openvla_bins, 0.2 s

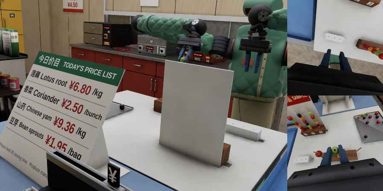R 188 -173 1321, -43 82 -37, -83 -20 52, 22. L 437 -106 1115, -5 96 28, -78 -21 59, 28. Base. Camera 476, 5 -96 -28

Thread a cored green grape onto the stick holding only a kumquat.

123 132 123 128 128 128 48 128 128 128 128 128 128 64 128 128 128
